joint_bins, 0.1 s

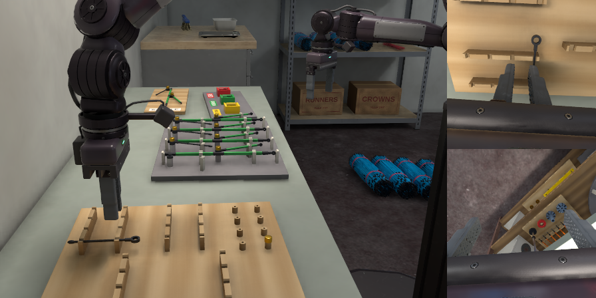R joints -17 5 -15 114 1 -97 14, 352 -148 81, 0 0 -100, 0 100 0, 110. L joints 53 84 -104 49 -45 28 107, 237 738 80, 0 -1 -100, -65 76 -1, 18. Torso joints 818. Base. Camera -298 1130 412, 59 -73 -35, -78 -63 0

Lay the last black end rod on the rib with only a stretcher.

128 128 128 128 128 128 128 255 122 123 125 120 137 135 134 41 128 128 128 128
